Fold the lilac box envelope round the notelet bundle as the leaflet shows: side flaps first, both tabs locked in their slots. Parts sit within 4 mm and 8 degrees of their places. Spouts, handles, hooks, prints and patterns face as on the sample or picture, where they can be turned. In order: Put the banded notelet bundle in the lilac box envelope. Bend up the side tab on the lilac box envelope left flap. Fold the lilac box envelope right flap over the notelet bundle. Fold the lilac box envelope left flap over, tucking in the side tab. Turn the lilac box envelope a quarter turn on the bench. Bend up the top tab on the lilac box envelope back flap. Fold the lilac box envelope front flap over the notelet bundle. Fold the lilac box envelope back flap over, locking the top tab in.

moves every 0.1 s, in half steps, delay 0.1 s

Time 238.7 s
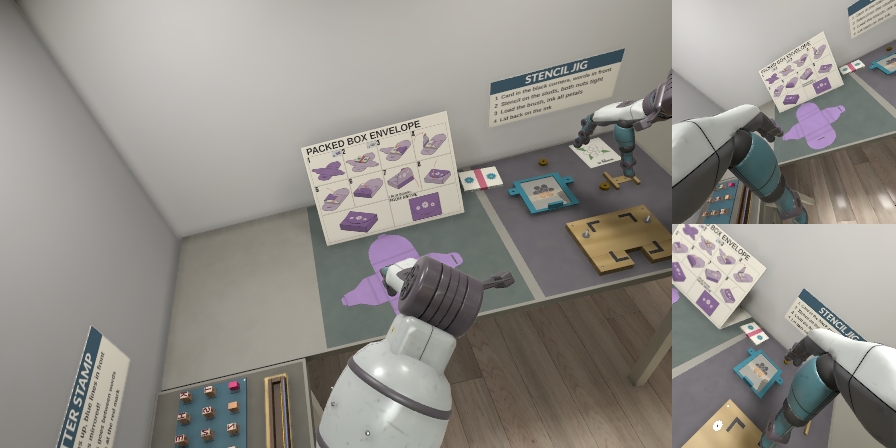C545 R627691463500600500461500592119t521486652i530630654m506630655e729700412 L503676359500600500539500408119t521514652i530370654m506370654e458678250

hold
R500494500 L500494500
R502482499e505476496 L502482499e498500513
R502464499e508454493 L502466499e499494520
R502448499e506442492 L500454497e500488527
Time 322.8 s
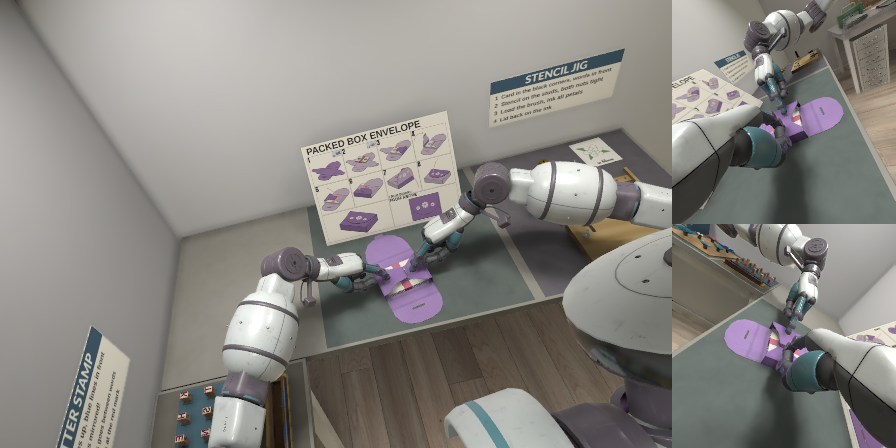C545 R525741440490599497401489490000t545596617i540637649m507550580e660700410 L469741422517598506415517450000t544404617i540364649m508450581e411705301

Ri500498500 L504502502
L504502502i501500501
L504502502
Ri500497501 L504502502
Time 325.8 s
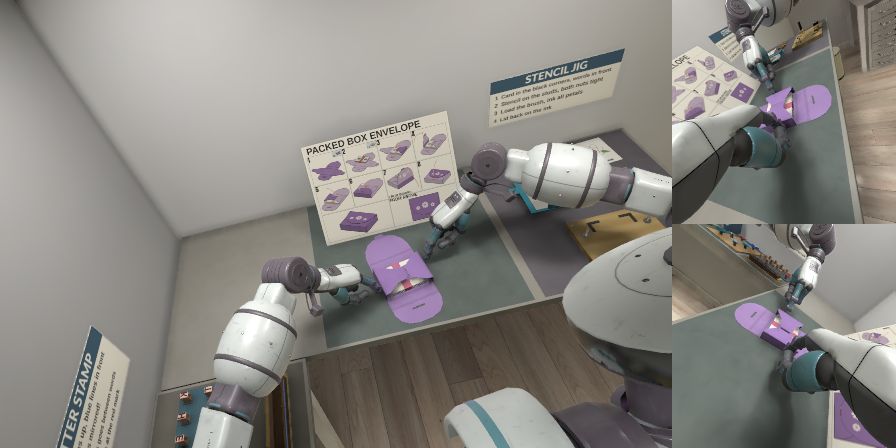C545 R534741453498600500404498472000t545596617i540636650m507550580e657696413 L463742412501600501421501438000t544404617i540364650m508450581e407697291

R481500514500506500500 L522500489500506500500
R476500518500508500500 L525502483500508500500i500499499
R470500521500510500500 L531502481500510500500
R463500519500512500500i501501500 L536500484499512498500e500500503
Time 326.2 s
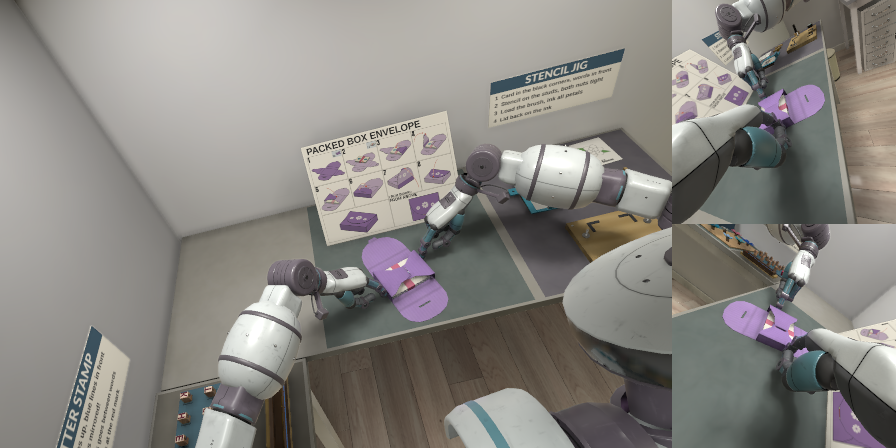C545 R530742456499600499403498476000t545596617i540636650m507550580e653696414 L467743410501600501419501441000t544404617i540365650m508450581e407697291

R458500513501512502500 L542500487499512498500
R453500507503512500500 L544500493500512500500i500497499
R453502498502512499500 L547500499500512500500i500497499
R454500493500512500500i501501499e473496508 L544500504500512500500i500497499
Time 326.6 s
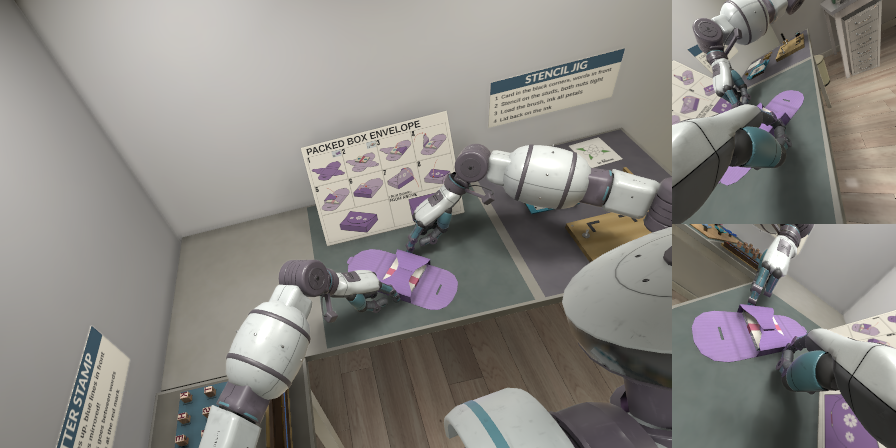C545 R522742459499600500401499484000t545596617i540635650m507550580e647696416 L475743407501600500414501448000t544404617i540365650m508450581e407698293

R458500489501510502500i501501499 L539500508500510500500
R465500488501510502500i501501499 L535500509499510498500
R472500487501508502500 L528500510499508498500
R481500490 L521500508
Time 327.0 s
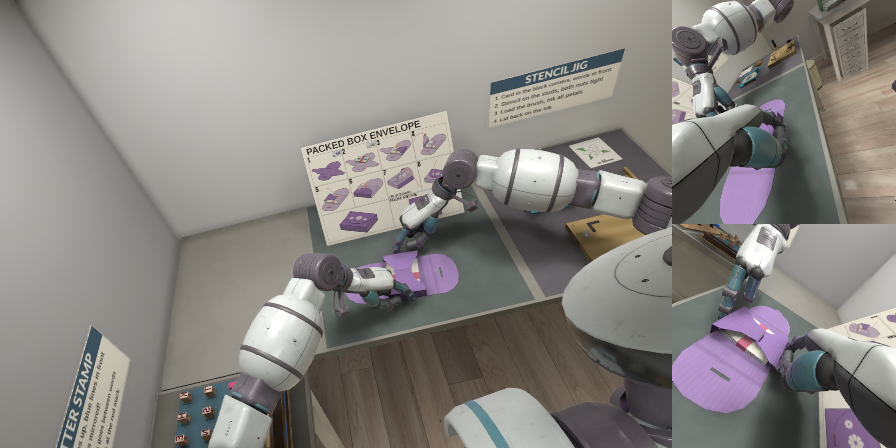C545 R513742457499600500400499492000t545596617i540636649m507550580e641696417 L483743408501600500411501455000t544404617i540363649m508450581e410702299

R489500494500502500500 L510500505500502500500i500501500
R495500497 L504500502i500501501
Ri500499501
hold
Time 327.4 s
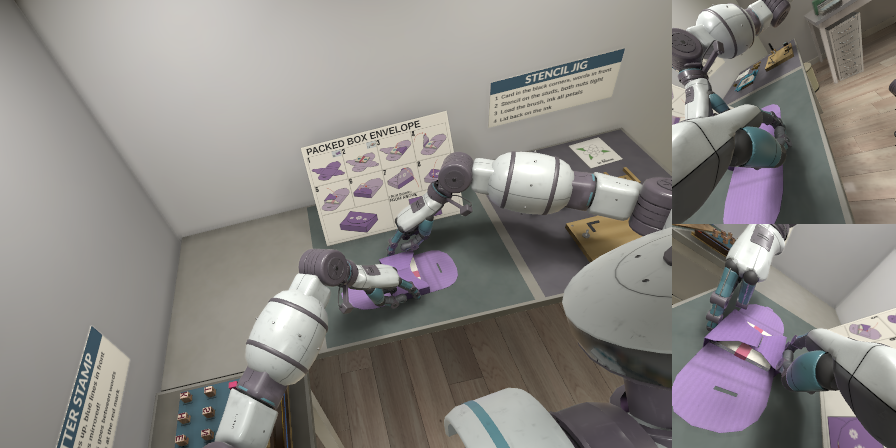C545 R511742456499600500400499494000t545596617i540637649m507550580e640696417 L486743409502600500409501458000t544404617i540363649m508450581e411704302

hold
R498494507500494500500 L502496496500496500500
R496488511500488500500 L502490490500490500500
R498472515500484500500 L504480483500486500500
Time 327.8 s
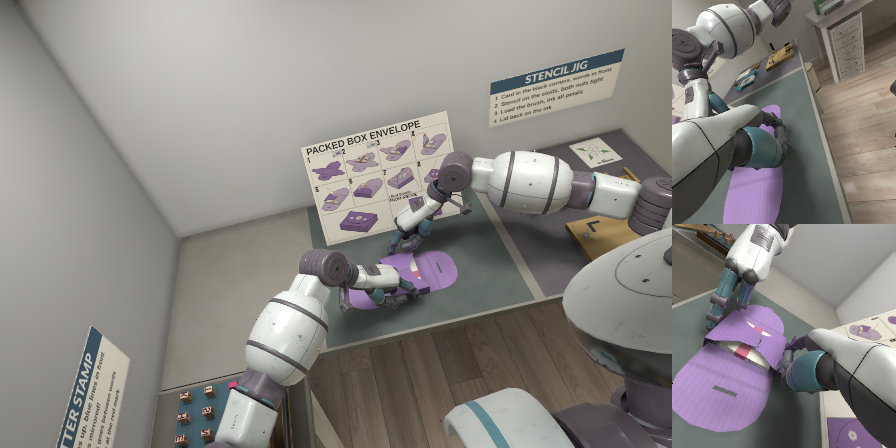C545 R510741457498600500400498492000t545596617i540636650m507550580e640696417 L486743409502600500410502456000t544404617i540364650m508450581e411704301

R502464511500486500500 L503472482500486500500
R523464493 L493466495501490502500
R546476470500496500500e551488495 L481468514500494500500
R568488453e579494487 L465478533
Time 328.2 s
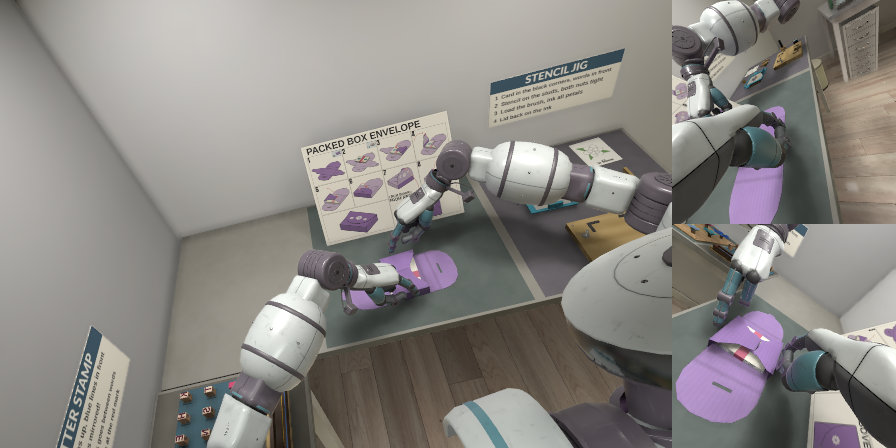C545 R513735457498600500401499484000t545596617i540636650m507550580e638694418 L485737407501600500414501448000t544404617i540364650m508450581e409701298

R576496444e589498480 L453490547
R575506442 L444502552500500500500
R567510449 L446506550e506500524
R546526465 L459518536e505500517
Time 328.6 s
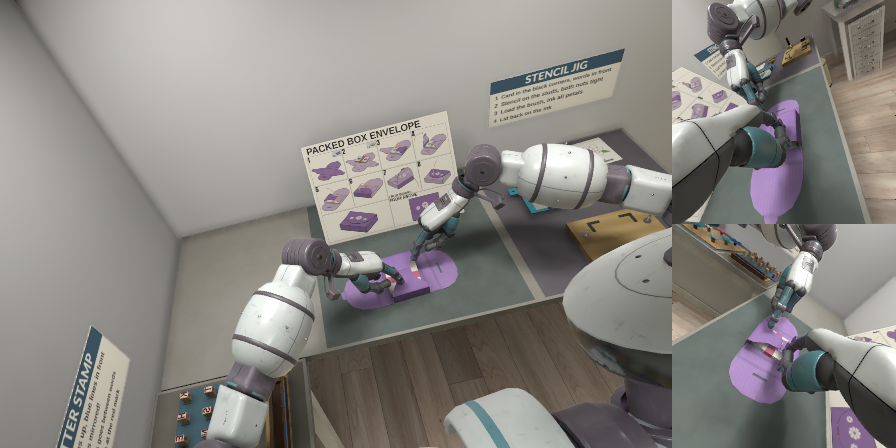C545 R527735446498600501401498484000t545596617i540636650m507550580e655693415 L476735416502600500415502448000t544404617i540364650m508450581e410700302

R525540480 L477526523
R509548492 L492534509
R502540499 L497530503
R500526500 L499520498
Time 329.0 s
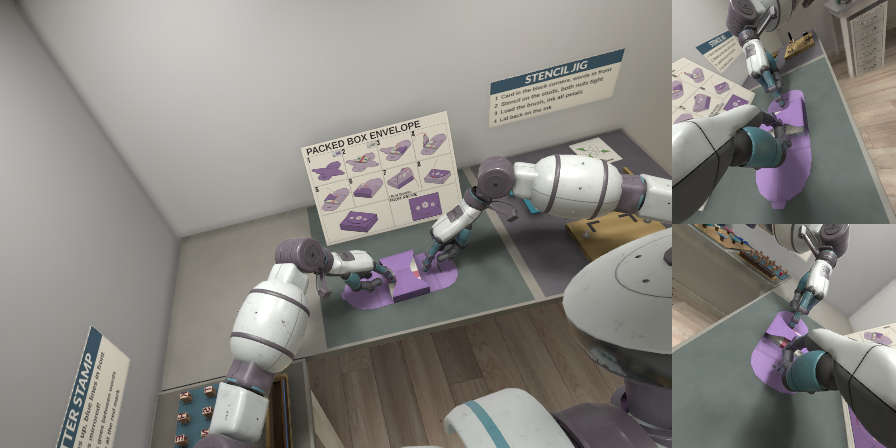C545 R532742442498600500401498484000t545596617i540636650m507550580e662696411 L472741420502600500415502448000t544404617i540364650m508450581e411701305

R500516500 L500510500i500499499
R500508500 L501508502
L502506506i500501500
L502506506i499501500
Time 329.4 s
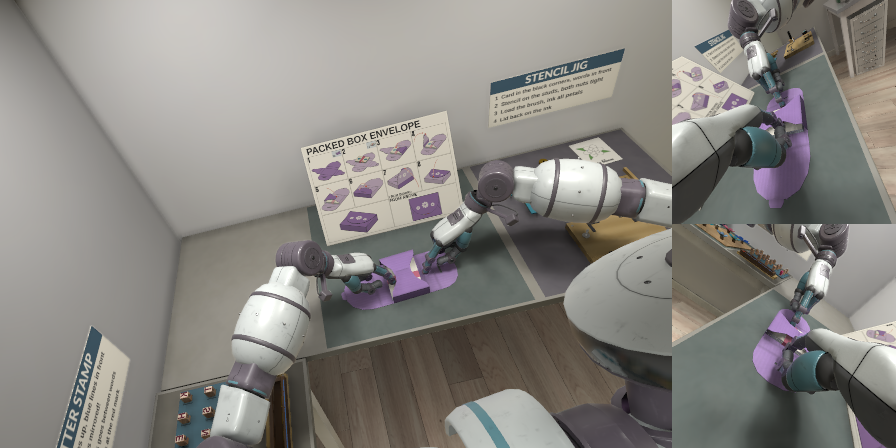C545 R532744442497600500401497484000t545596617i540636650m507550580e662698410 L472742420502600501415502448000t544404617i541363649m508450581e411702304

L502504506
L503502503i499501501
L501498502i499501501
Ri500500499 L500492500
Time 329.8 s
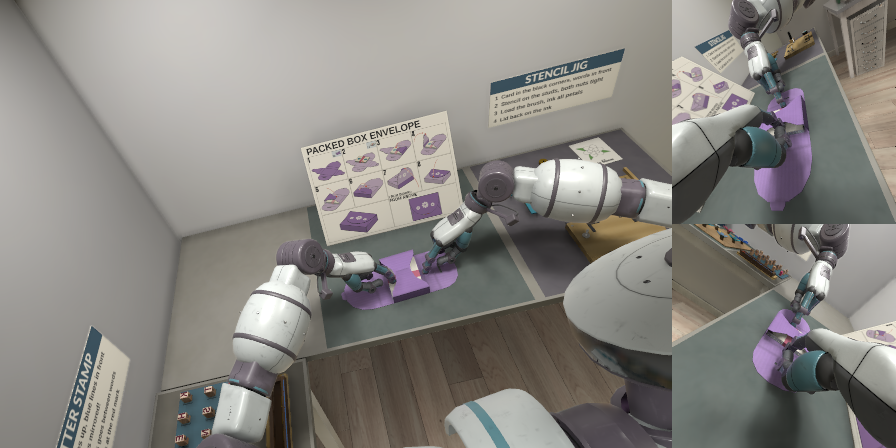C545 R532744442497600500401497484000t545596617i540636650m507550580e663698410 L472742421502600501415502448000t544404617i541364650m508450581e411703305

L498486501
R500502500 L498478501
R500494500i499498501 L500472500i500499500
R500480500 L500474500
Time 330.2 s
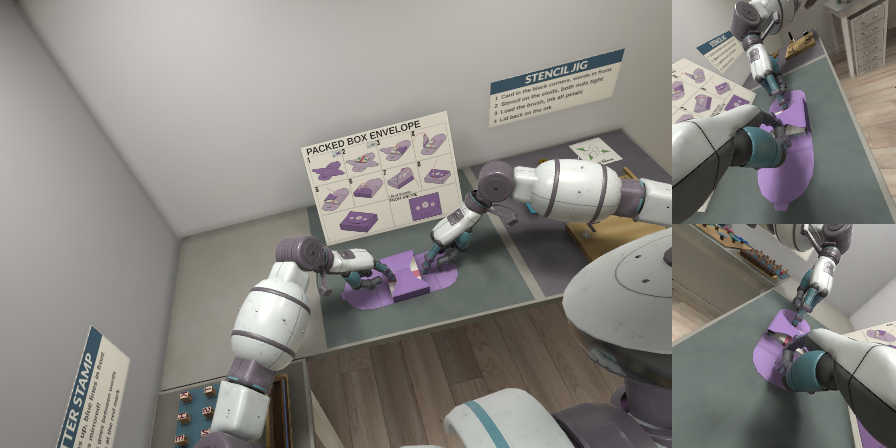C545 R532744442497600499401497484000t545596617i540637649m507550580e663698410 L472739421502600500415502448000t544404617i540365650m508450581e411702306

R500466500i499497501 L500480500
R498454501i500501500 L500488500
R500454500
R500466500
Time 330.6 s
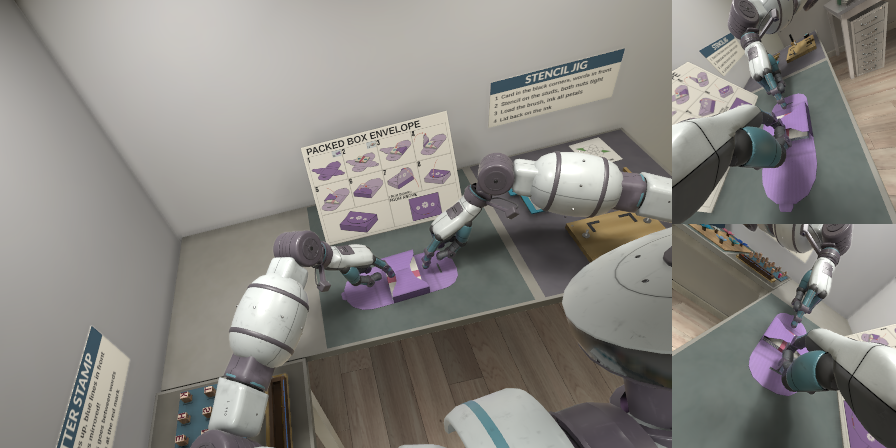C545 R532737442498600500401498484000t545596617i539635650m507550580e662696411 L472735421502600500415501448000t544404617i540363650m508450581e411701306

R500484500e501486504
hold
R500500500
hold
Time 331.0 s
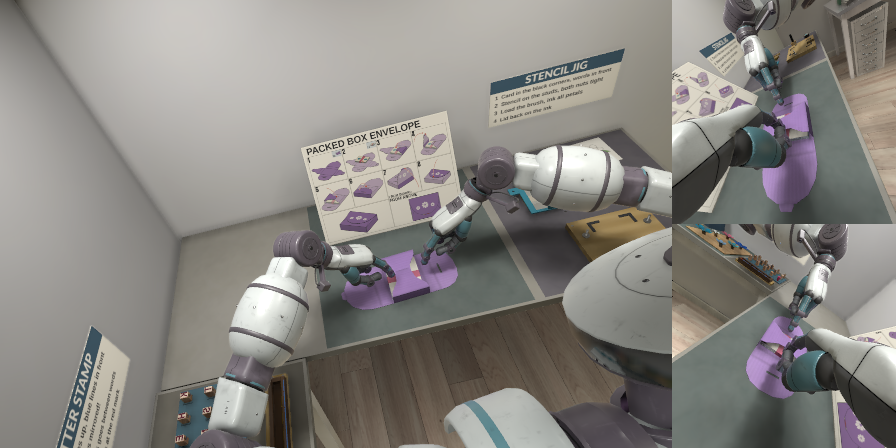C545 R532734442498600500401498484000t545596617i540636649m507550580e662693412 L472735421502600500415501448000t544404617i540363650m508450581e411700306

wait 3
R485500498 L492500499
R466500492 L482500497500500503500
R436498485500500503500 L462500493498500507500
R413498480 L447500491498500510500
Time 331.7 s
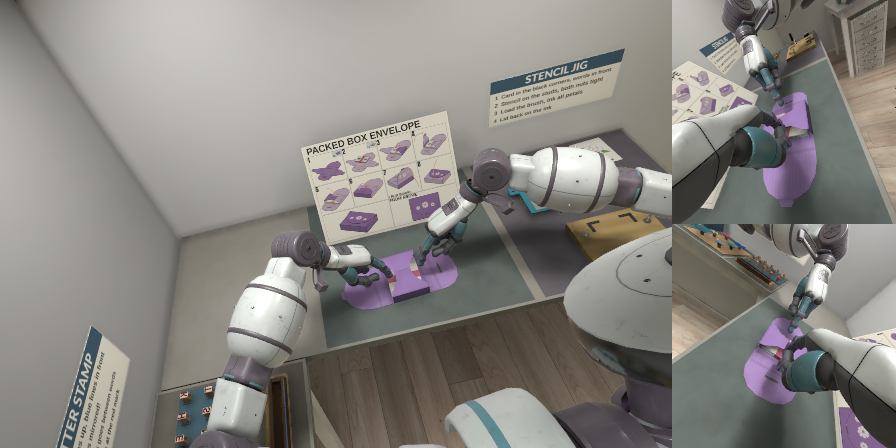C545 R528734441498600500401498484000t545596617i540636649m507550580e660694413 L470735421500600500415500448000t544404617i540363650m508450581e410700306

R395498478500500503500e416506523 L431498489498500513500
R390498475500500503500e409504521 L423498488498500513500
R390498475501500504500e408504517 L419500486496500514500
R393500475500500506500e410506513 L420500488498500515500
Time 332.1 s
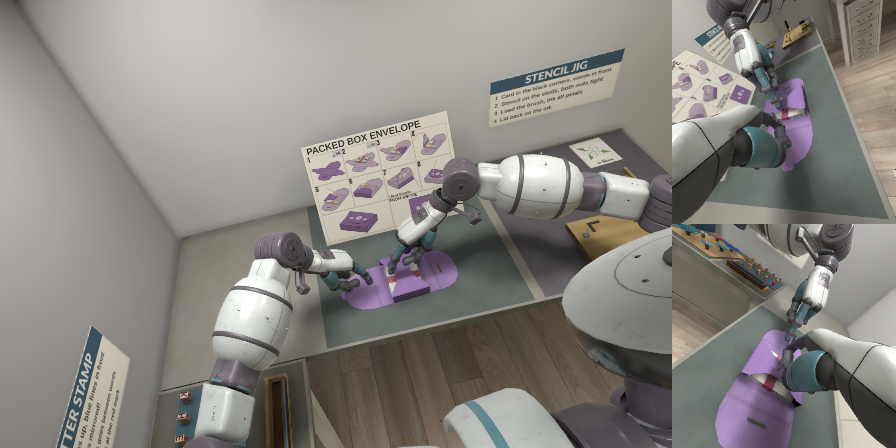C545 R507734437496600499401496484000t545596617i540636649m507550580e644695417 L455735418492600498415492448000t544404617i540363650m508450581e408696303

R402506480 L423502488498500515500
R418514482501500504500 L428502488498500513500
R444528491 L442506492498498510500e492480488
R470538497 L457510493498498510500
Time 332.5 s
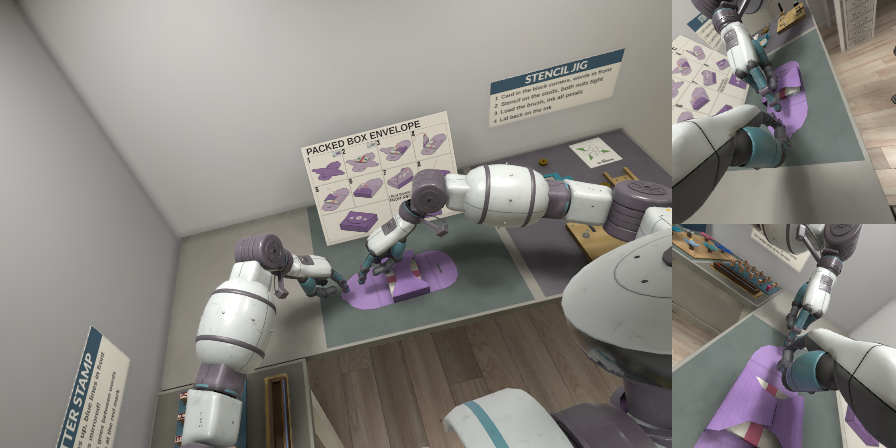C545 R488735433494600499402494483000t545596617i540636649m507550580e627697419 L440735416483599497416484448000t544404617i540364650m508450581e406692299

R490534501 L478510496
R496524501 L493508498
hold
R497504500 L500502500
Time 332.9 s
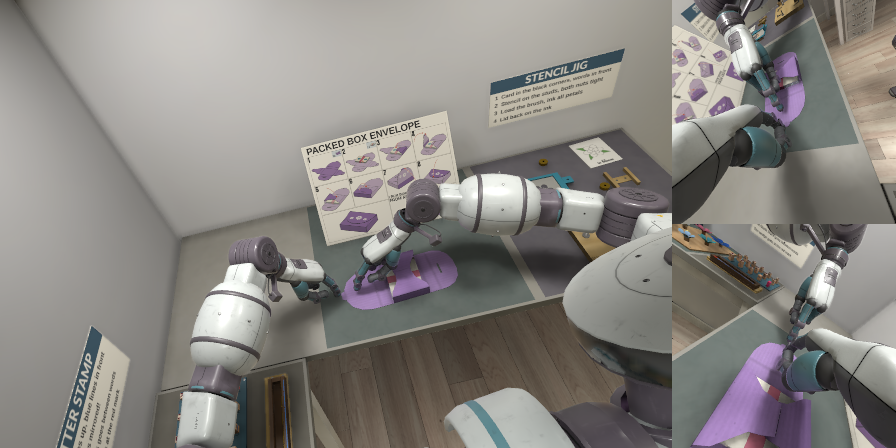C545 R485741433494600499402494483000t545596617i540636649m507550580e623700417 L435737415480598496417481448000t544404617i540364650m508450581e405690298

R500500500
hold
hold
hold
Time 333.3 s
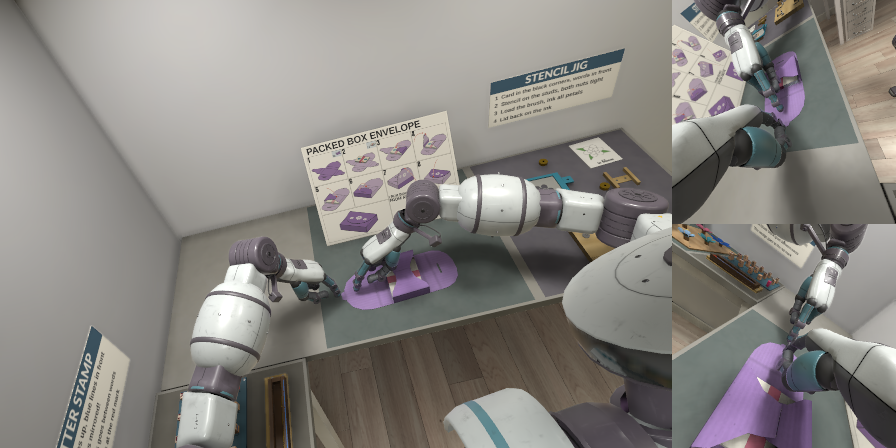C545 R485741433493600499402493483000t545596617i540636649m507550580e623700417 L435737415480598496417481448000t544404617i540364650m508450581e405691298

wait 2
R500506500 L498504501
R500510500 L498508501
R500516500 L498514501
R500518500 L498516501500502500500
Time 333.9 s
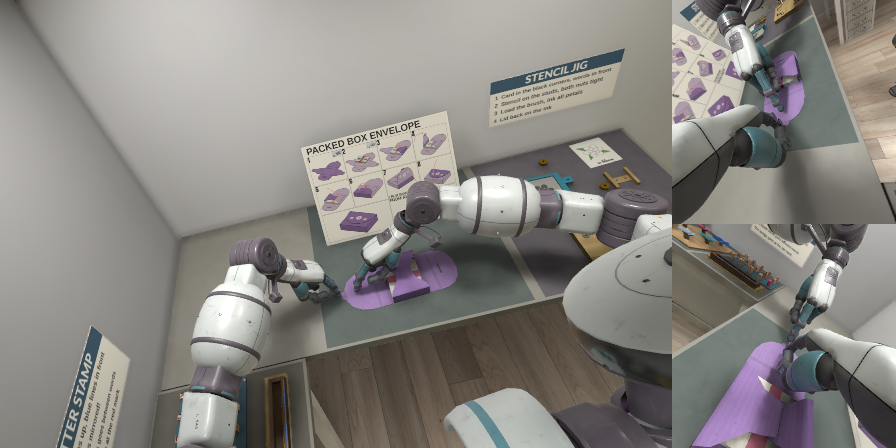C545 R485743433493600499402493483000t545596617i540636649m507550580e623701417 L435738415480598496417481448000t544404617i540364650m508450581e405691298

R499518498 L499514498
R497512500 L500510500
R500508500
Ri501500500 Li500499499
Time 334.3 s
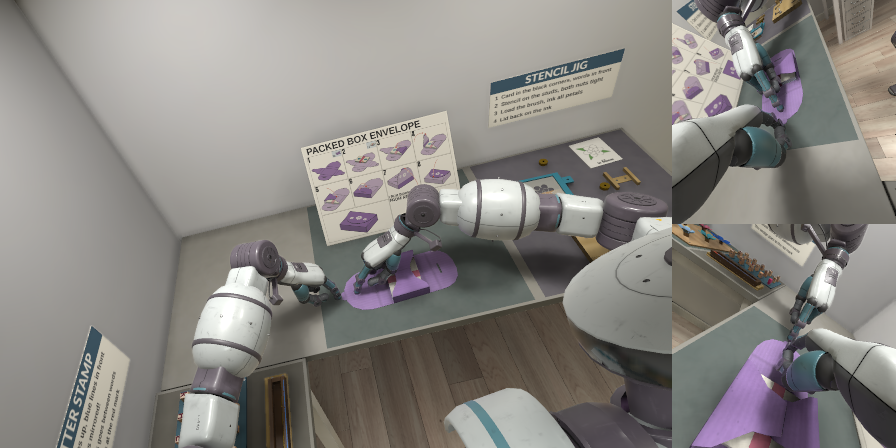C545 R485745433493600499402493483000t545596617i540636649m507550580e623702416 L435740415480598496417481448000t544404617i540364650m508450581e406692298

hold
Li501499499
R498504501500500497500i501499501 Li501500500
R498506501 L503502500
L507502502
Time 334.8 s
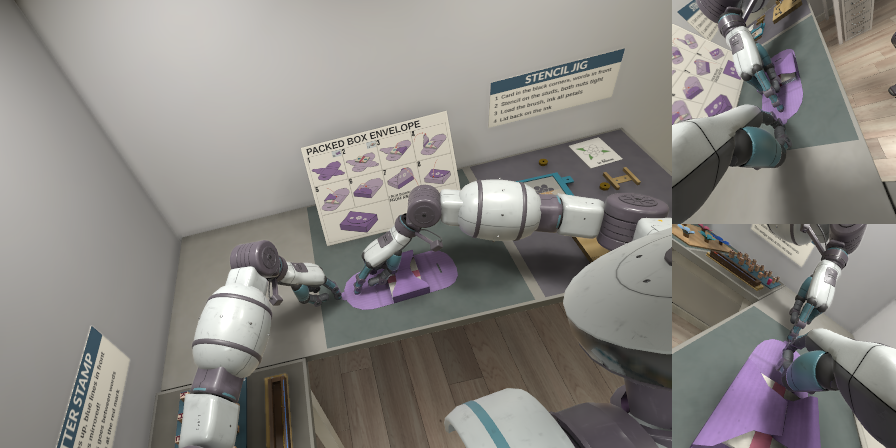C545 R485745433492600499402492484000t545596617i540637649m507550580e623703416 L435741416480598496417481448000t544404617i540363649m508450581e406692298

R499508498i500499500 L513502502i500501500
L514502504
L514502504
R500508500 L508500503
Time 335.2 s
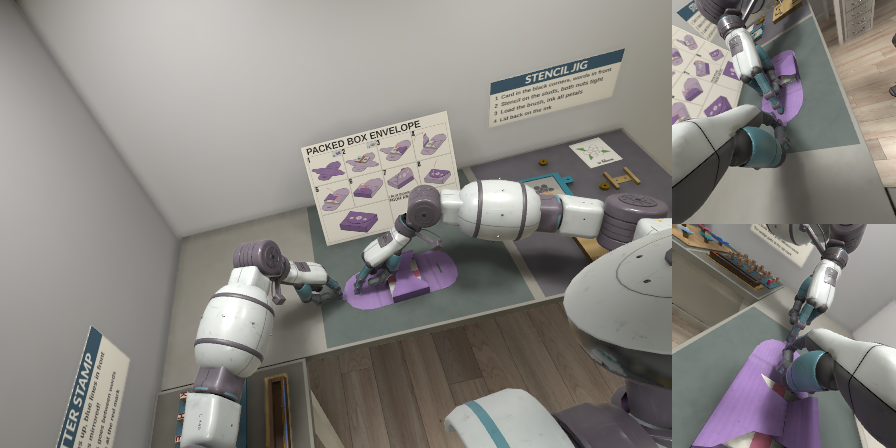C545 R485745433492600499402492484000t545596617i540636650m507550580e623703416 L437740416480598496417481448000t544404617i539367650m508450581e406692298

L504498502i502494498
Li502493498
Li502492498
hold
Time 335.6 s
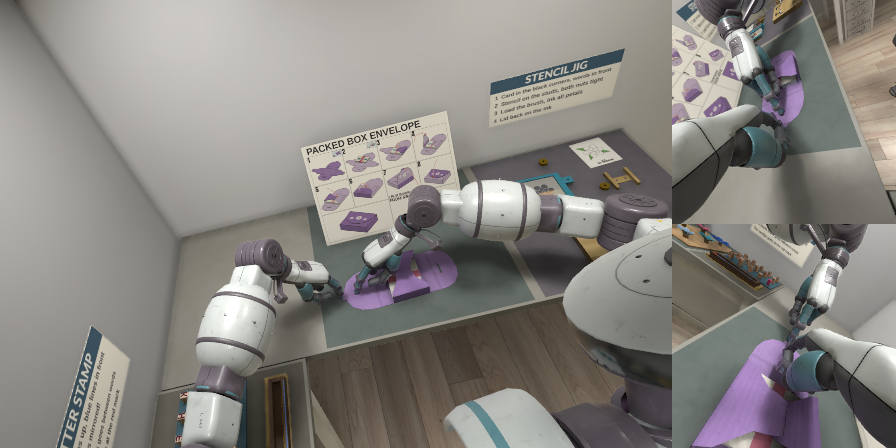C545 R485745433492600499402492484000t545596617i540636649m507550580e623703416 L437740416480598496417480448000t544404617i539369651m508450581e406692298

Li502491497
Li502492497
L504496502
L504492502i503491496
L504488502500500497500
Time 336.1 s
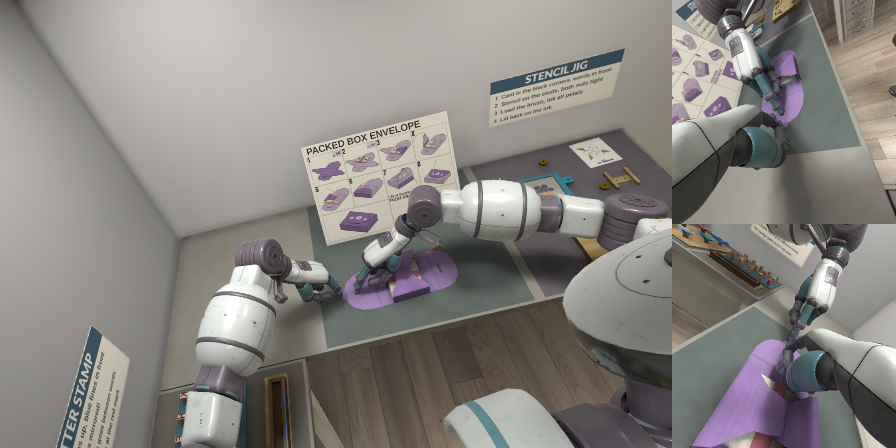C545 R485745433492600499402492484000t545596617i540636649m507550580e624703416 L437740416479598496417480448000t544404617i539369652m508450581e406692299

L501488502500500494500i503490495
L492498499502500490500i503488495
L480512496502500487500
Ri500498501 L478524496502500485500i499502501
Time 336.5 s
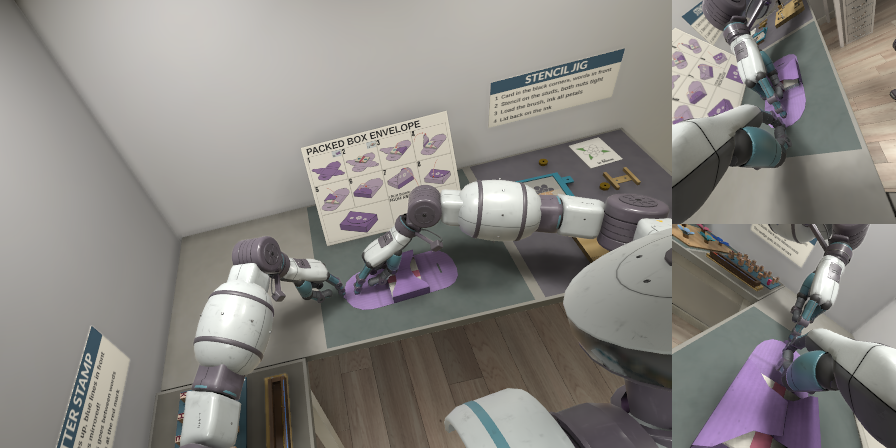C545 R485745433492600499402492484000t545596617i540637649m507550580e624703416 L437738416482598497416483448000t544404617i542359647m508450581e406692298

L485528498504500486500i498507503
L496522501504500489500
L505514503502500493500
L507504502501500492500i499502501
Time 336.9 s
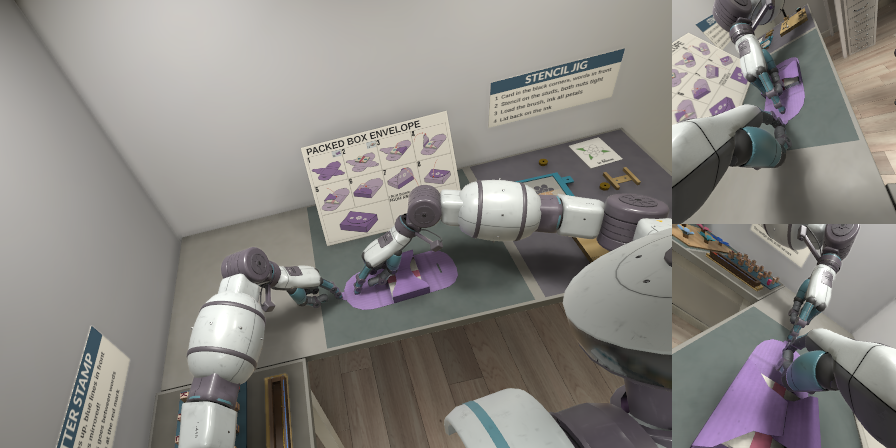C545 R485745433492600499402492484000t545596617i540636650m507550580e624703416 L435743415492600499415492448000t544404617i541362649m508450581e406694295

L504502502502500487500i499502501
L507502502502500487500
L511504504504500489500i500500501
L521508506502500490500i500499500
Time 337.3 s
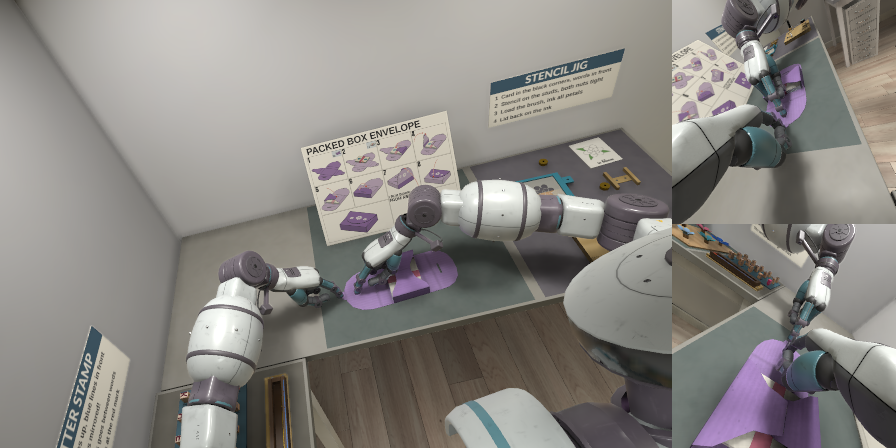C545 R485745433492600499402492484000t545596617i540636650m507550580e623703416 L436743416499600500415499448000t544404617i540365650m508450581e406695295

L524510506502500490500
L520512504
L507512502
hold
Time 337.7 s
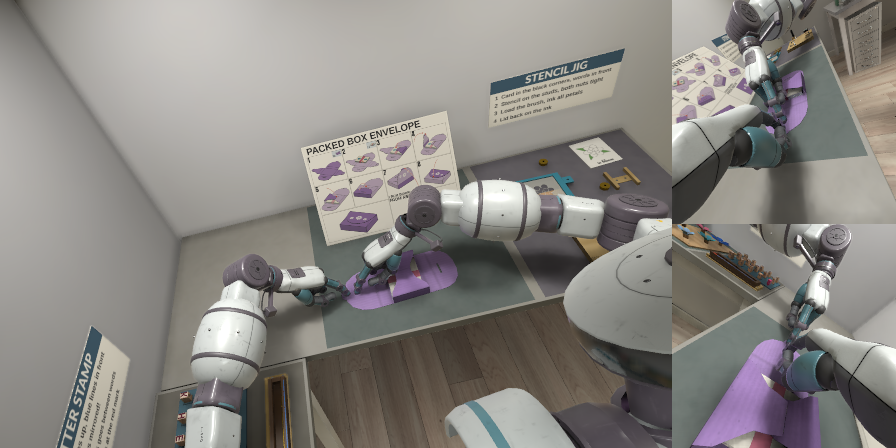C545 R485745433492600499402492484000t545596617i540636650m507550580e624703416 L441745417505600501415505448000t544404617i540364650m508450581e407697295

Ri501498501
L500496500498500501500
R498504501 L500486500498500504500
R500496500 L498476501498500510500i501500499e492480507
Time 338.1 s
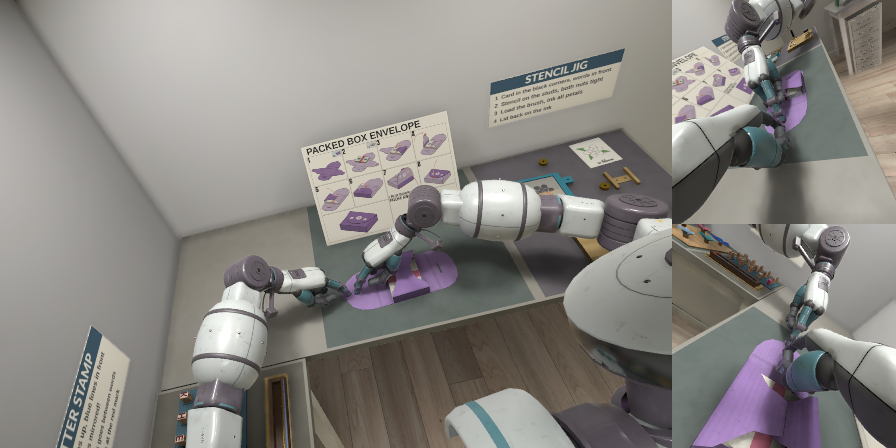C545 R485745433492600499402492484000t545596617i540636650m507550580e623703416 L441745417505600501415505448000t544404617i540364650m508450581e407698295

R503484500i500498501 L496472501496500514500
R517472504504500489500e500464516 L487476498496500517500
R529466506504500483500 L480482496498500515500
R527474506502500485500i500501499 L483490496499500511500i500500501
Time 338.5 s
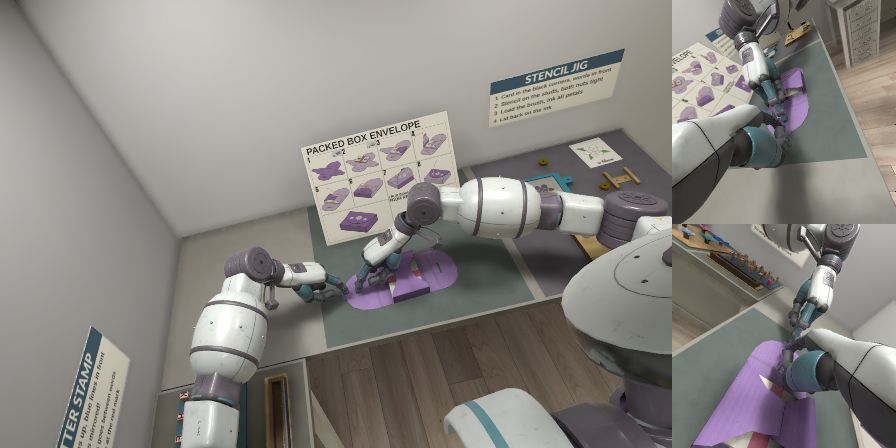C545 R486743433495600499401495484000t545596617i541634651m507550580e624700417 L440741417497600499415497448000t544404617i541364649m508450581e406694296

R514490501 L492496497
Ri500502499 L497502500498500501500
R498500501502500499500
hold
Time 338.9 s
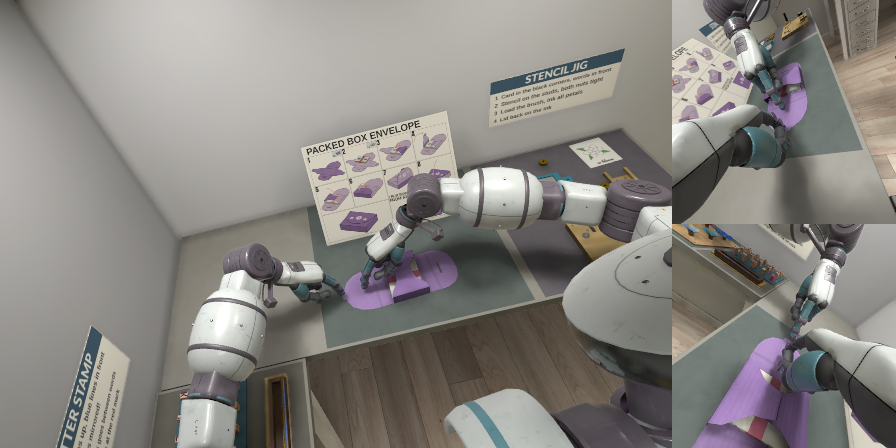C545 R490739434501600500401501484000t545596617i541635650m507550580e624696419 L437739416492600499415492448000t544404617i541364650m508450581e406693296

R500498500
hold
hold
R493506498498500504500 L497498497500500506500
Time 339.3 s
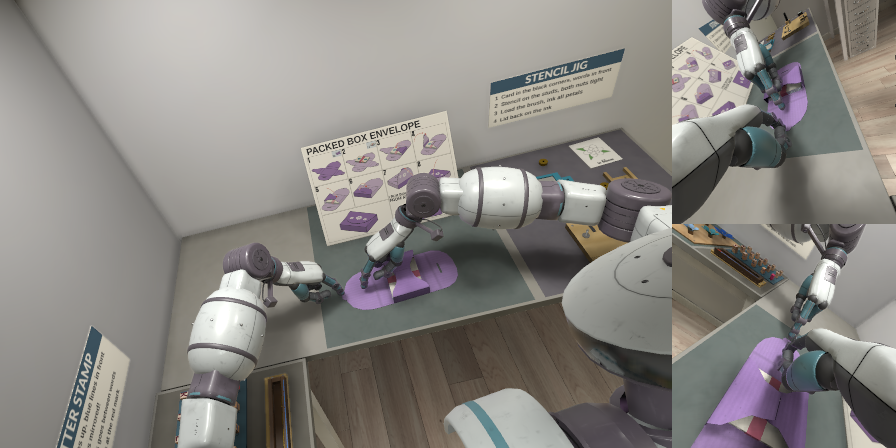C545 R490739434502600501401502484000t545596617i541636650m507550580e624695419 L437739416492600498415492448000t544404617i541364650m508450581e406693296

R486512496498500507500 L495498497498500510500
R479518494498498510500 L492498497498500515500
R476520494498498510500 L490500498496500517500
R482524495497500508500 L492504497496500514500
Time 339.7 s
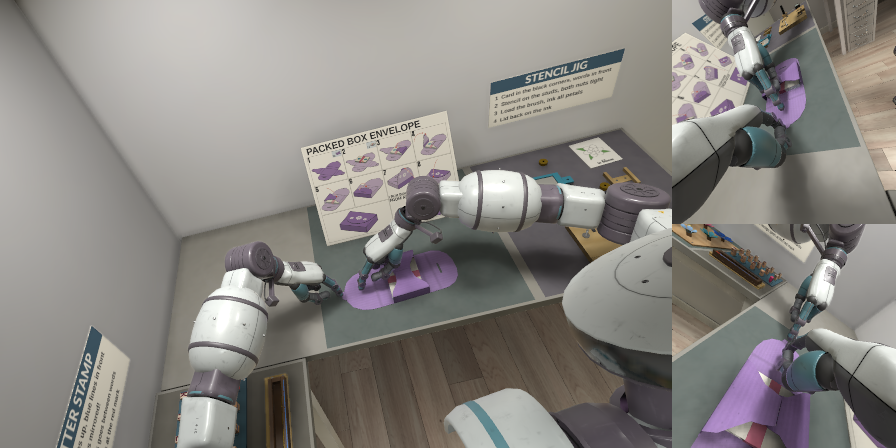C545 R488741433498600500401498483000t545596617i541636650m507550580e623698418 L436739416486599497416487448000t544404617i541364650m508450581e405692297

R490522498500500506500 L497512497
R496518501 L499512498
R499514498 L500510500
R500510500i499500500 Li500499499
